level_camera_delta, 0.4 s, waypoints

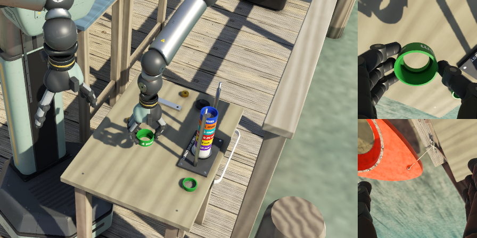R -186 902 928, 0 100 0, 72 0 69, 126, tips 0 -75 145, 23 74 147, 0 74 147, -23 74 147. L 29 1232 1176, 1 100 -1, 99 -1 15, 54, tips 0 35 145, 23 -30 146, 0 -36 147, -23 -31 146. Base. Camera 1334, 8 70 71, 99 -11 0

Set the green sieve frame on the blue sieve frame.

R500500500500500500500 L557424508500500500485t500498500i500500500m500505499r500499500 B500500500
